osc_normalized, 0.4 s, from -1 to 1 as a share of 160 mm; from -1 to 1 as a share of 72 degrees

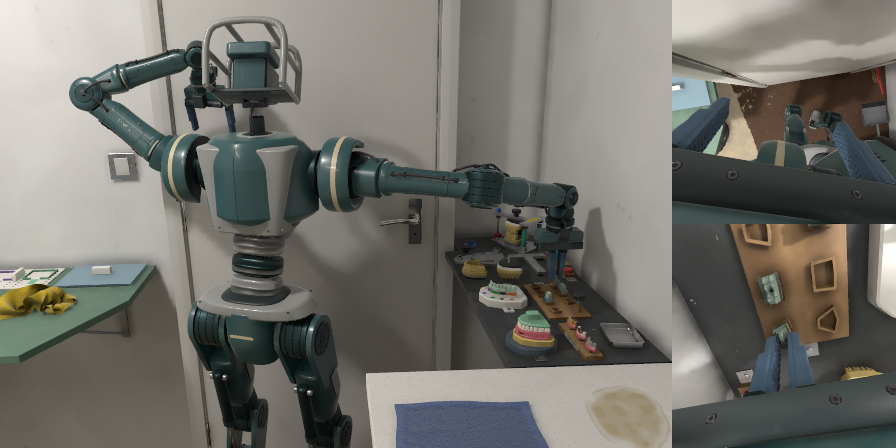R 274 -710 45, 0 0 -100, -35 94 0, 10. L 193 221 423, 31 6 -95, -3 -100 -7, 110. Base. Camera -1253 -658 632, 90 33 -29, 33 -94 -3

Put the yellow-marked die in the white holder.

[-0.036, 0.061, 0.269, 0.000, 0.003, -0.047, 0.99, 0.000, 0.000, 0.000, 0.000, 0.000, 0.000, -1.00, 0.000, 0.000, 0.000]
